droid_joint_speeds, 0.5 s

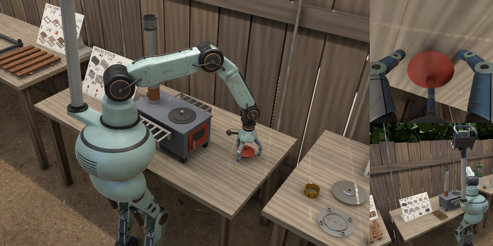R joints 39 70 77 7 30 -45, 428 -368 694, 0 0 -100, 100 1 0, 115, tips 0 -66 146, 56 33 146, -57 33 147. Torso joints 310. Base. Camera -899 -1005 1902, 65 49 -58, 61 -79 0

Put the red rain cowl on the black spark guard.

[0.00, 0.00, 0.00, 0.00, 0.00, 0.00, 0.41, 0.000, 0.030, 0.000, -0.033, -0.020, 0.000, 0.029, -0.018, 0.000, 0.000, 0.000, 0.000, 0.000]
